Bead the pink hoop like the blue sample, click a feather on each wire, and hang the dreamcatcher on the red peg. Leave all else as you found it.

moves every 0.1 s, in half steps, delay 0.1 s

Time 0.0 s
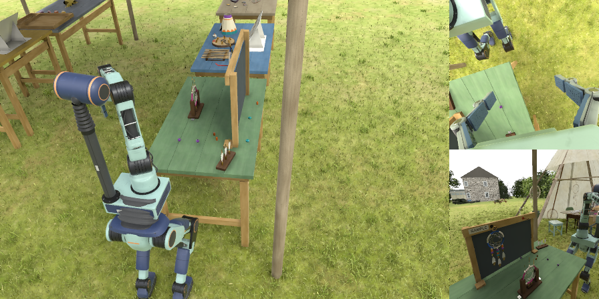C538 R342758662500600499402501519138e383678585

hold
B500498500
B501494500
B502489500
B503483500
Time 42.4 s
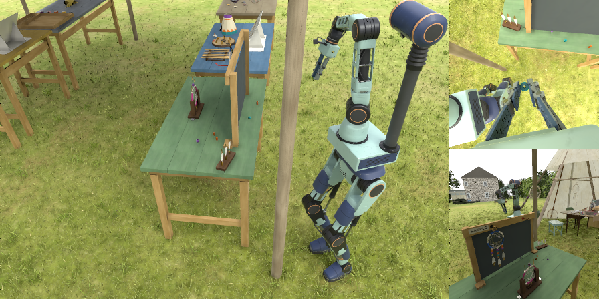C538 R614718691467594491474500597021e640630612

B500486521
B500487519
B500488517
B500490515
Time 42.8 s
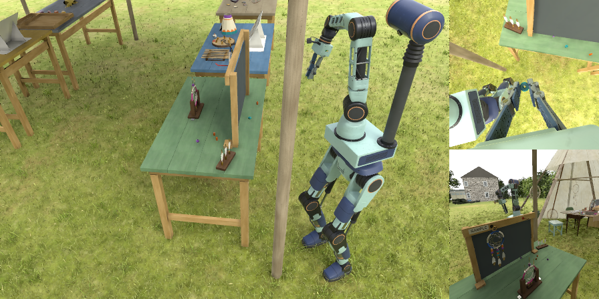C538 R607718694468594490468500595021e637630617

B500492513
B500493510
B500494508
B500496506
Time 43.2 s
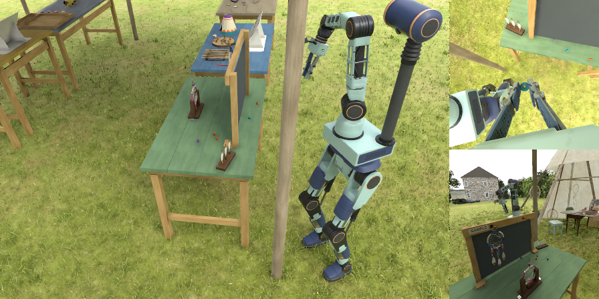C538 R603718695468594489465500594021e636630619

B500497505
hold
hold
hold
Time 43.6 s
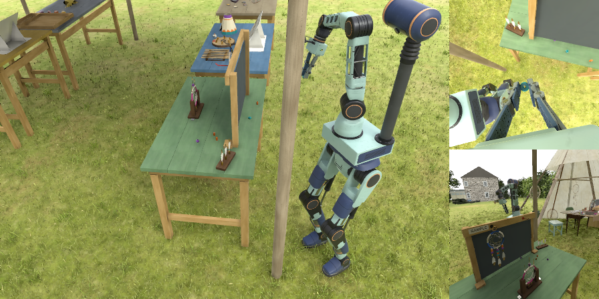C538 R602718696468594488464500593021e636630620

hold
B500499500
B500497500
B499494500
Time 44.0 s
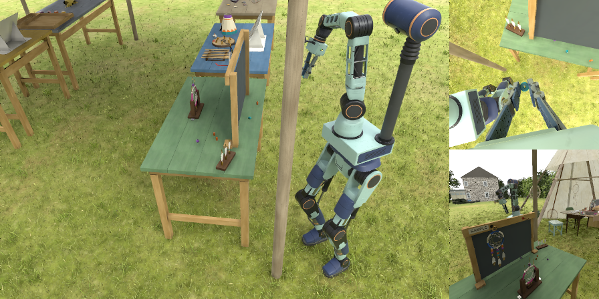C538 R602718696468594488464500593021e636630620

B499492500
B499490500
B499487500
B499484501
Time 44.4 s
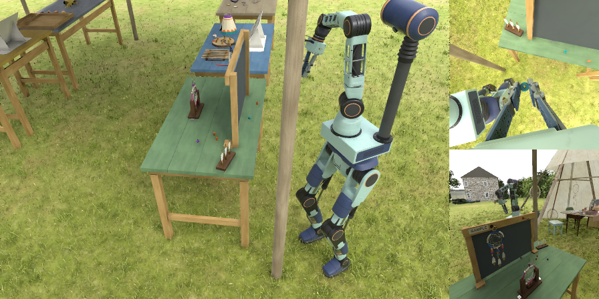C538 R601718700468594488464500593021e634630624

B499482501
B498480500
B498477500
B498475500
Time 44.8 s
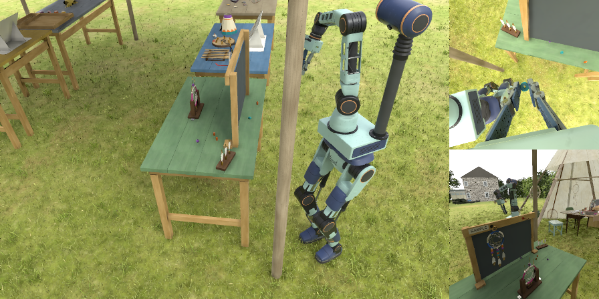C538 R598718708468594488464500593021e632630633

B497473500
B497472500
B497470500
B497468501
